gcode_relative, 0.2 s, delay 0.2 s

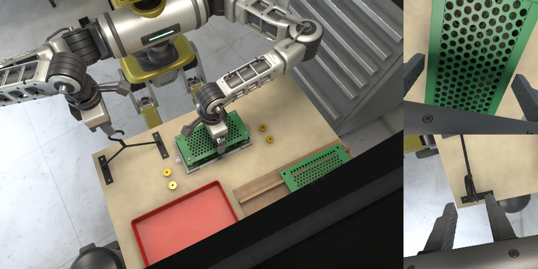R 296 -229 242, 0 0 -100, 100 -1 0, 36. L 370 31 73, 0 0 -100, -100 0 0, 110. Base. Camera 705 -120 850, -41 14 -90, 43 90 -5

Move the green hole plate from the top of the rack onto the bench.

T1 G91 G1 X25.6 Y18.4 Z-36.3
